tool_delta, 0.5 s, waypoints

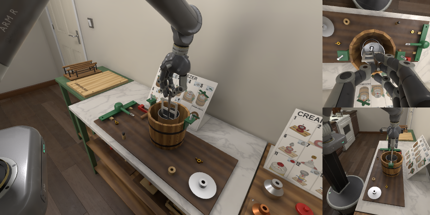R 58 333 616, -10 99 7, -75 -12 65, 7, tips 0 -13 175, 30 5 176, 0 17 179, -30 4 176. Base. Camera 627, 2 56 83, 100 -4 0

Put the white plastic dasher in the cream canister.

R500488575498500501493t500509496i500500500m500487495r500500500 B500500500
